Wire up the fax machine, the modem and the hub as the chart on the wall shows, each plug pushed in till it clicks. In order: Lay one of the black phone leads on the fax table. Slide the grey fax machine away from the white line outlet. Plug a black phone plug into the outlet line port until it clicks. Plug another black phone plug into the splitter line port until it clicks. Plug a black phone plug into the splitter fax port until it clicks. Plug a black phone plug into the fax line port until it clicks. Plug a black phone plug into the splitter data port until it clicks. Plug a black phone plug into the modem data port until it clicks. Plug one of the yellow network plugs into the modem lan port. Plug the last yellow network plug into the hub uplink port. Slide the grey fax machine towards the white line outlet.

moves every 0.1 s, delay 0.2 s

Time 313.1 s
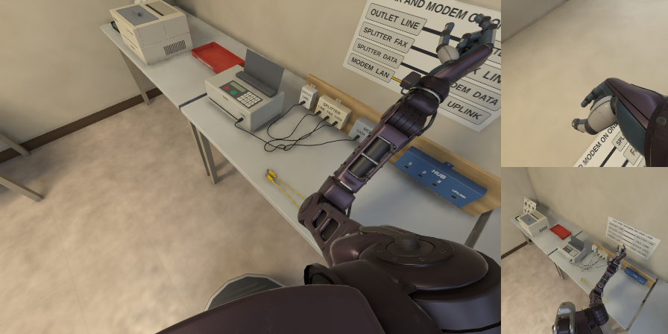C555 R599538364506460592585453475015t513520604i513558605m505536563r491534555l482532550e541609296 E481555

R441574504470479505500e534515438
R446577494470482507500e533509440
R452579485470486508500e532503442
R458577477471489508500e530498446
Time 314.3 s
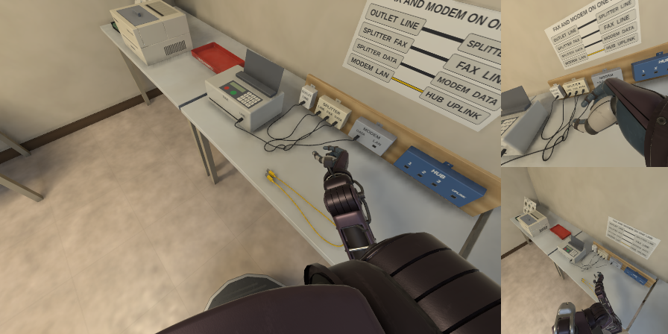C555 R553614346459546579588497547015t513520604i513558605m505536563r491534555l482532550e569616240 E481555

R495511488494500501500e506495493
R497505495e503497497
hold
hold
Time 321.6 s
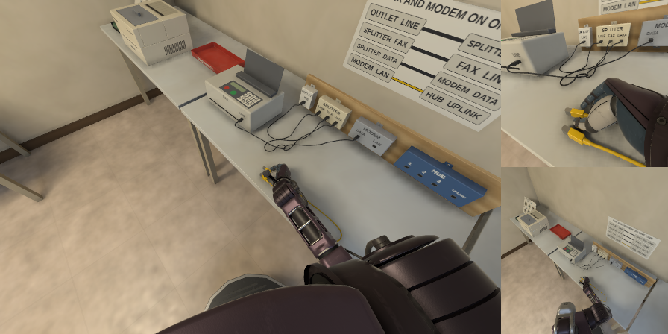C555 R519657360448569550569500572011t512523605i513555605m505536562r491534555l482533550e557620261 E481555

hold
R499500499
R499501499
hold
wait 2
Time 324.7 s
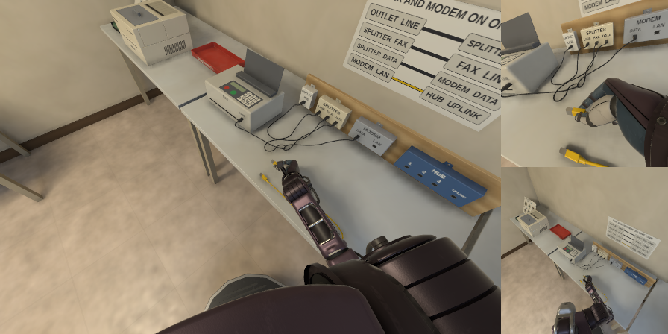C555 R527647360444560557577514562000t512531605i513549607m505538554r492535548l482535543e559620258 E481555

R531493501500514517500t501512497i502488496e507498492
R530495501500514517500t501513496i502487495
R529496501500514517500t502512496i502488496
R528497500500514517500
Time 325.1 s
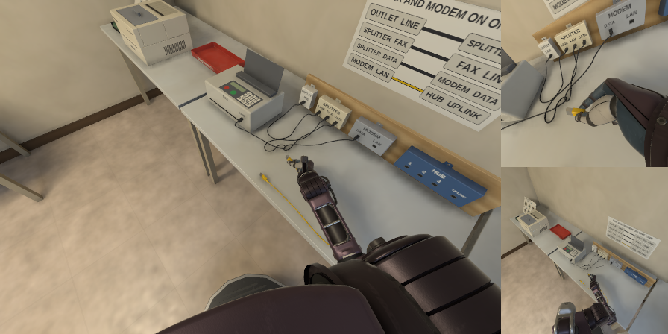C555 R540643361442547567582532548000t512531606i513549607m505538553r492536547l482535543e563619255 E481555

R528497501500514517500
R527498501500514517500t502514495i502485495
R527499501500514516500t502512496i502487496
R527499501500514516500t501513496i502486496e501499499
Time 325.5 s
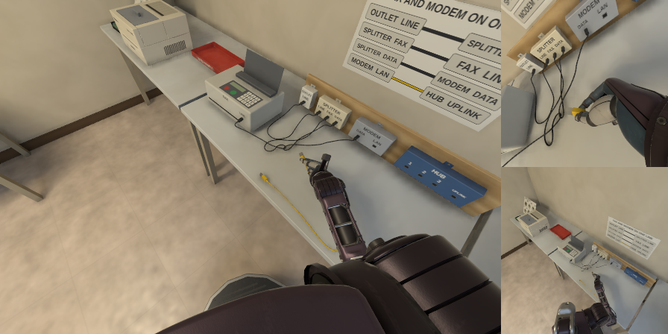C555 R551641361446534577580550533000t512532605i513549607m505538553r492536547l482535543e563619253 E481555

R527499501500514517500t501512496i502487496e502499500
R527499501500514517500t501513496i502486495
R526500501499514517500
R527499502499513517500t502515495i503484494
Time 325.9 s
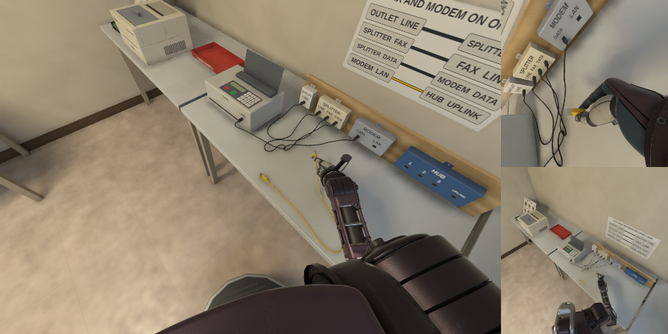C555 R561641362455523586571567520000t511531605i513549607m505538553r492536547l482535543e563619252 E481555

R527499502500513517500t503518494i503483494
R528500502500514517500t503519493i503481493
R528501502500514517500t503521492i503479491
R529501503500514517500t503522491i502477490
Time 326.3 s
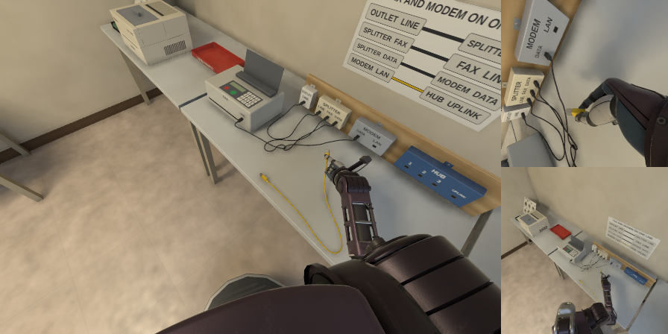C555 R572641363466514593557582508000t511532605i514548607m505538553r492536547l482535543e563619253 E481555

R530500504500514517500i501478490e506497510
R531501504500514517500e508496512
R533501505500514517500e508496514
R535502505500514517500
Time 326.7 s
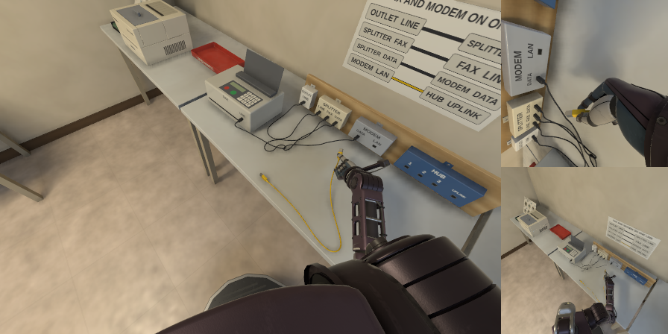C555 R584641364481508598537593499000t509532605i515547607m505538553r492536547l482535543e563619256 E481555

R538503507499513517500
R537504508499512516500
R535504510500511514500
R528505509500509511500
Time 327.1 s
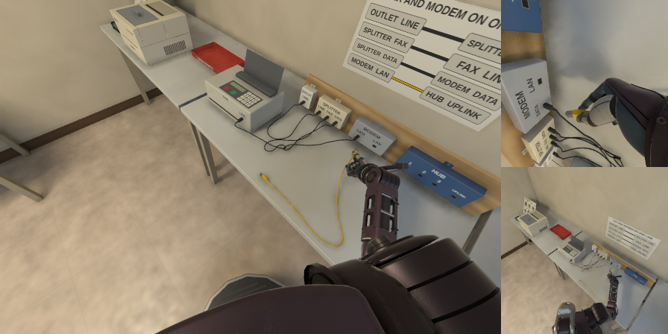C555 R598642366497506600515599495000t509532605i514547606m505538553r492536547l482535543e566617262 E481555

R522504509500507508500
R515503507499505505500
R509502505499504503500t505517494i502484493
R504502503500502502500t505512496i502488496
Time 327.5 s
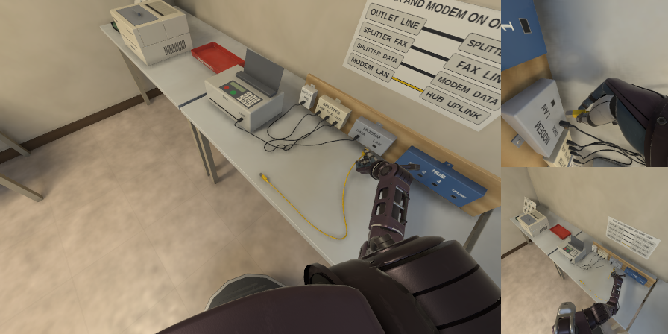C555 R609644370507506600500600494000t509532605i514547606m505538553r492536547l482535543e570614270 E481555

R501500502500501501500i502488496
R500500501t504513496
hold
hold
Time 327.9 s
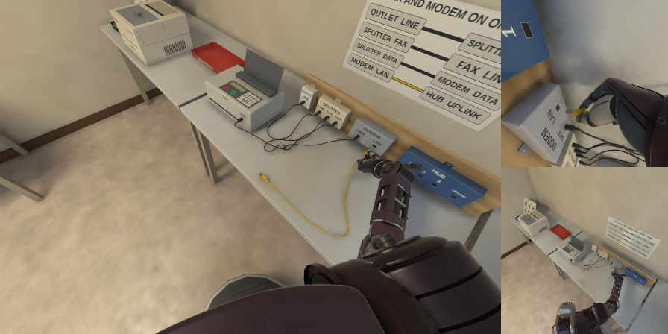C555 R611644371509507599498600494000t510531605i513548607m505538553r492536547l482535543e570613273 E481555

hold
R499499499
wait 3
R501500501502501504500
R503500502503502507500
R505500503504503510500
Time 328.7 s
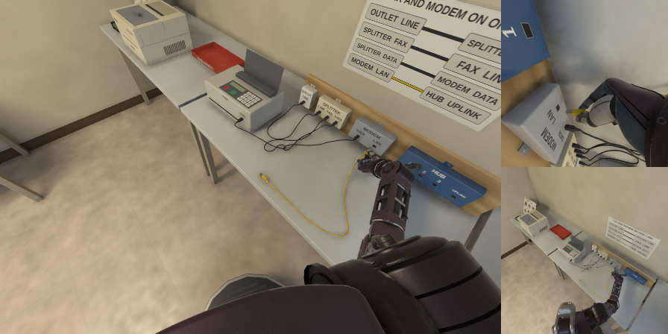C555 R611644371509507599497600493000t510531605i513548607m505538553r492536547l482535543e570613273 E481555

R505500503503502510500
R505500503503502510500
R505500503503502509500
R505500503
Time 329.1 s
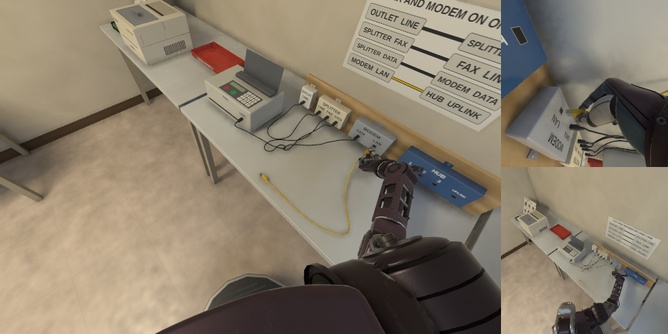C555 R613645372512504599485599498000t510531605i513548607m505538553r492536547l482535543e571611275 E481555

R504499503
R503499503
R502499502500500500500
R502499502
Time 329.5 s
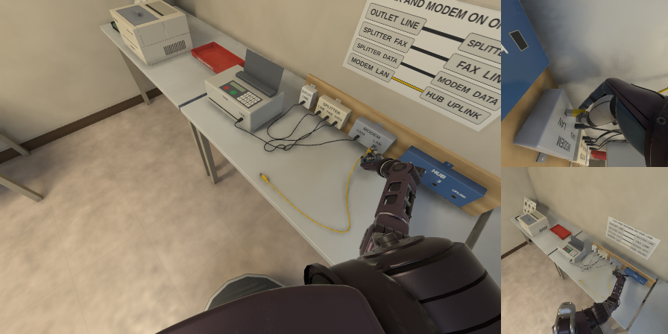C555 R615645374513502599479598501000t510531605i513548607m505538553r492536547l482535543e572610278 E481555

hold
R501499501
Rt504515496i503485495
R500499501t504517495i503483494
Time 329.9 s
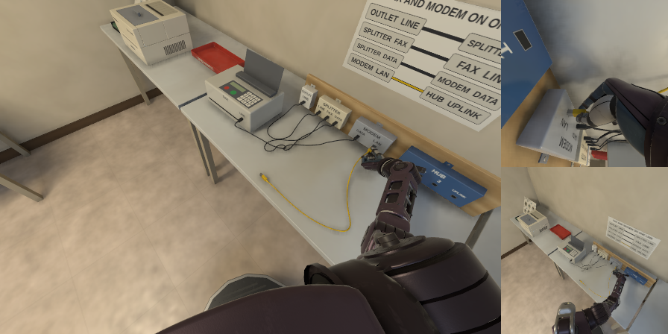C555 R616645374513502599478598501000t510531605i513548607m505538553r492536547l482535543e573609279 E481555

Rt505518494i503481493
Rt505520493i503479492
Rt505521491i504477490
Rt505523491i504476490
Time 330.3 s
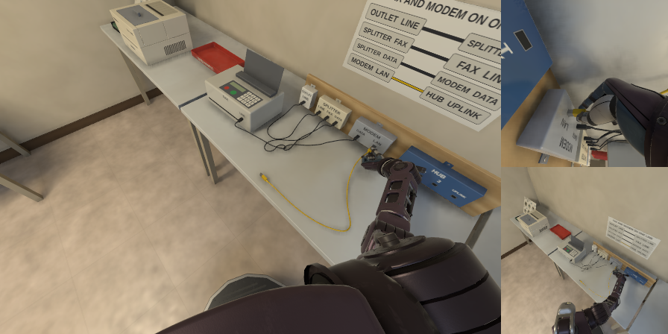C555 R616645374513502599478598501000t509532605i514549607m505538553r492536547l482535543e573609279 E481555

R500498501
R502497503499500501500
R503496504498500502500
R504496504498501502500
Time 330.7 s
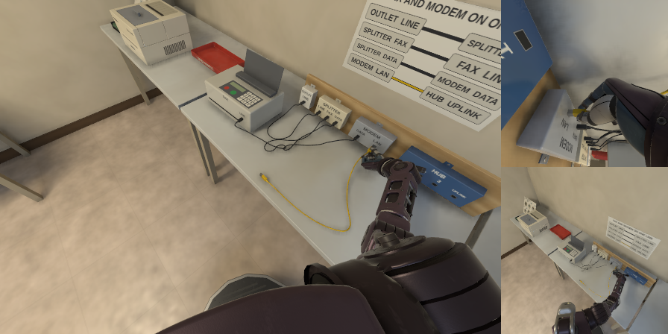C555 R616645374513502599478598501000t509533605i514549607m505538553r492536547l482535543e573609279 E481555

R504497504499501502500
hold
hold
R502497503
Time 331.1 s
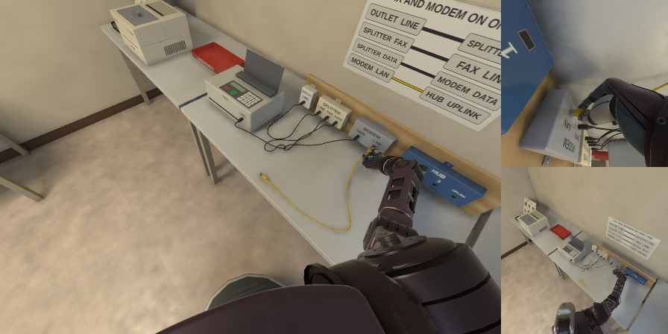C555 R617645375513505599475597498000t507535604i515550607m505538553r492536547l482535543e575607281 E481555

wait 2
R502496503499500501500
R503495504497500502500
R503494504497500503500
R502495503497501504500
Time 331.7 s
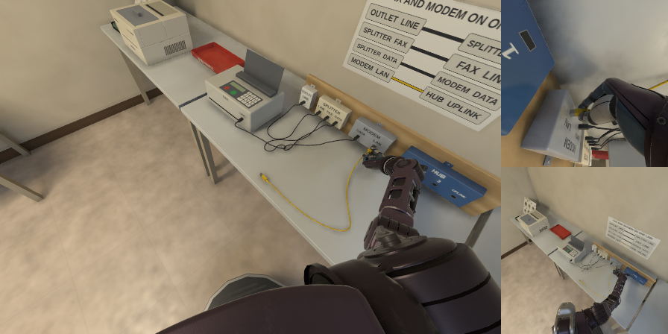C555 R617645375513506599475597498000t507535604i515550607m505538553r492536547l482535543e575607281 E481555

hold
R502496503499501501500
hold
hold
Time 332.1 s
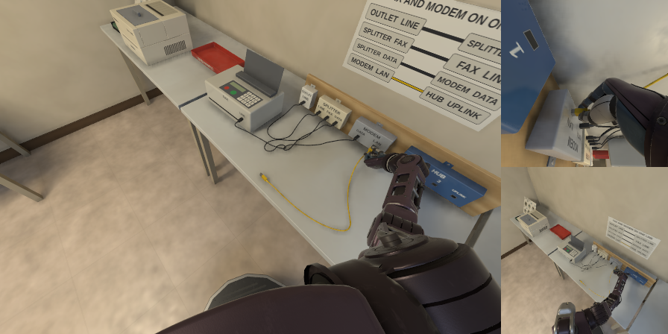C555 R618644375513511599470595494000t507536604i515550607m505538553r492536547l482535543e576605283 E481555

hold
R500498503500506496500t507520491i503473488
R499498503499512493500t507521491
R497498504499516491500
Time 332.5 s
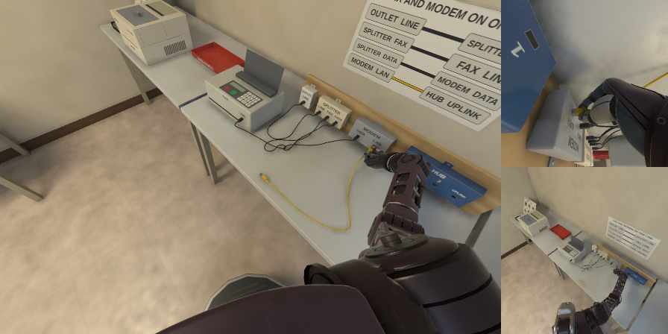C555 R618644375513512599469595493000t507536604i515550607m505538553r492536547l482535543e577605283 E481555

R497497504499517490500e474513504
R498497504499518490500e467512510
R499498504499518490500e462509516
R499498504499518490500e460505521
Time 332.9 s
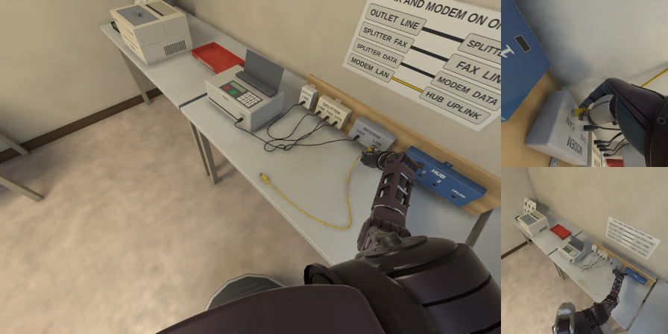C555 R618644376527512595476597495000t507536604i514551607m505538553r492536547l482535543e570609282 E481555

R500498504499518490500e456499527
R500498504499519490500e453493533
R500498503499518491500e456487535
R500498503499512493500
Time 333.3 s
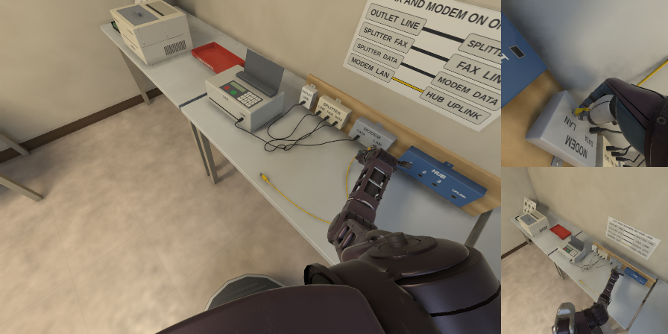C555 R617644376551509586488599497000t508536604i513551607m505538553r492536547l482535543e556612288 E481555

hold
hold
hold
R506497502499501501500t507524489i506468486e501494509
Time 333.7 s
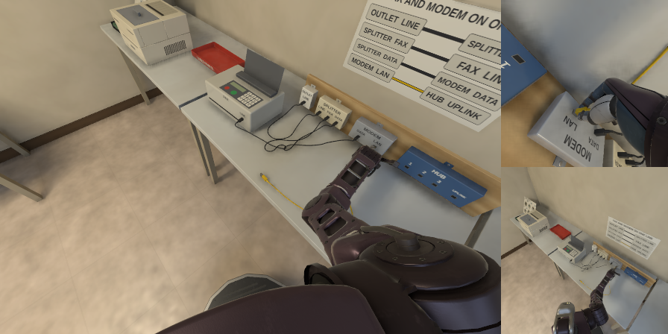C555 R617644376564505577495600497000t509535604i513552607m505538553r492536547l482535543e545609296 E481555

R508496504498501502500t507530484i507462480e503490513
R510495505498501503500t508531483i508462479e505488515
R511495507498501502500e508487514
R512495508498501502500i508461479e508487514
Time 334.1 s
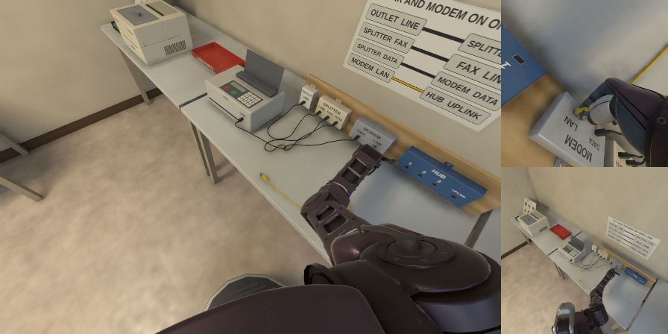C555 R618644376564508577493600495000t508536604i513551607m505538553r492536547l482535543e544608298 E481555

R513495508498501501500e508487514
R511496507498501501500e507488513
R509495506e505489511
hold
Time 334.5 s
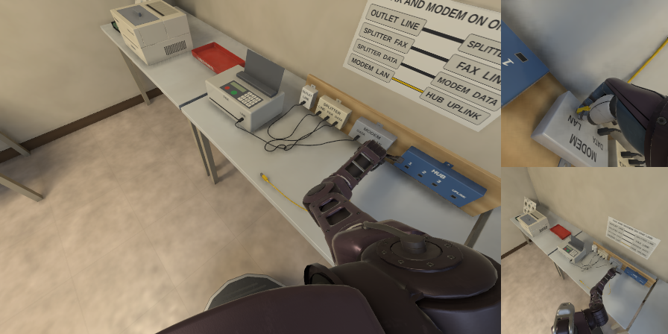C555 R619643377563513577489599492000t508536604i513551607m505538553r492536547l482535543e545605302 E481555

hold
hold
R506497503
R503498501e498497504
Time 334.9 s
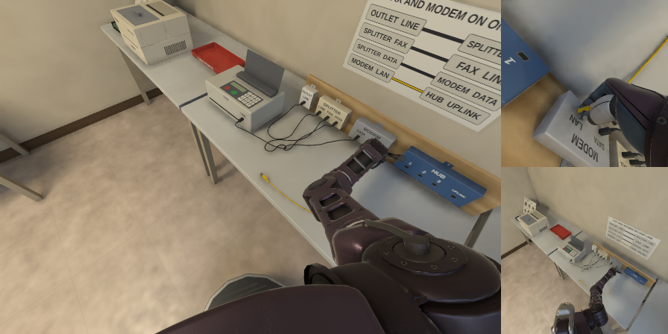C555 R620643378563515576488599491000t507537604i513552607m505538553r492536547l482535543e545603304 E481555

R501499499e495497504
R499500497e493497504
R498501496e493498503
R498501496e494498503
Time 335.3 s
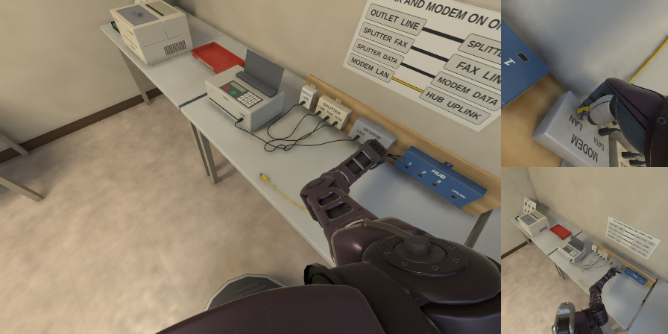C555 R619643377563514576489599491000t507536604i513551607m505538553r492536547l482535543e543603304 E481555

hold
R498500496
hold
hold
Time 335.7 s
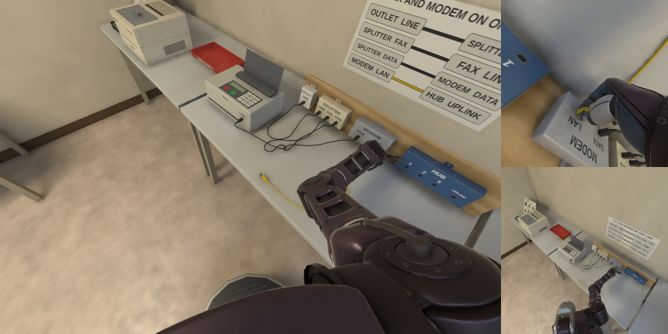C555 R618644376563513576489599492000t508535604i513551607m505538553r492536547l482535543e541602305 E481555

R499498499500500500500
hold
hold
R499499498
R499499499500500500500
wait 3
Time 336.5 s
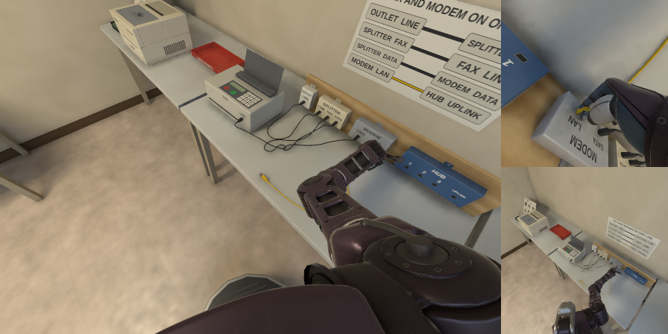C555 R618644377563513576489599492000t508535604i513551607m505538553r492536547l482535543e541602305 E481555

hold
Rt508527486i507466483
Rt506510495i503483493m500500502r500499501l501498502
Rt505491500i500503498m500500505r500499504l500499504
Rt504486500i499508498m500499508r500498507l500499506
Rt504484500i499508498m500499508
Rt501490500i499507498m500500507r500499504l501500503
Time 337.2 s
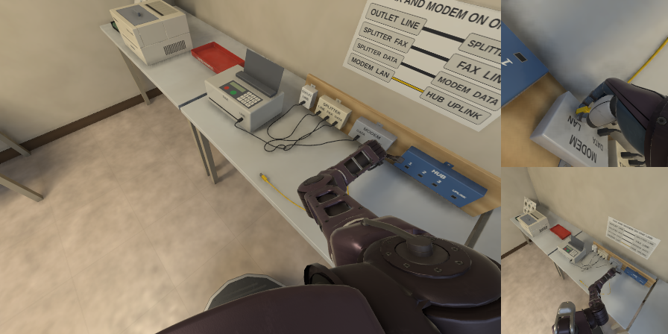C555 R618644377563513577489599492000t510533604i514551607m505537554r492535549l482533545e541602305 E481555

Rt500497500i499502500
Ri500500501m500501504
R499500497i500498501m499502504
R497501492499501500500
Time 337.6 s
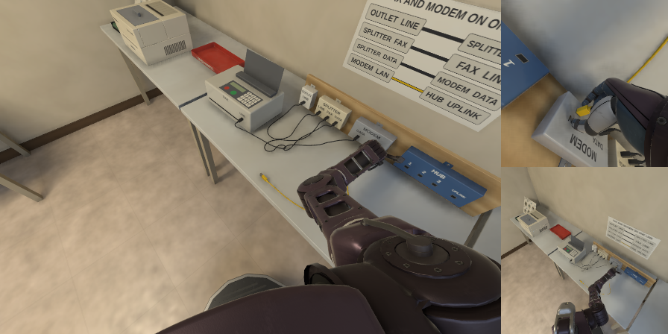C555 R618643377563513576489599492016t513519604i512560605m506535562r492534555l482533550e541602305 E481555

R495502485e486502498
R493501480m500501501e482504496
R491498473m500500499e479508491
R490495468m500500498
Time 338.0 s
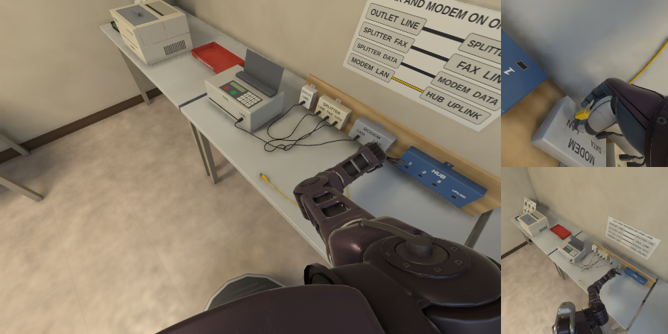C555 R618644374564514576489599491015t513520604i513559605m505537565r492534555l482533550e539603304 E481555

R490484466
R490469469m500499498
R492456475e485504492
R494449481e494504493
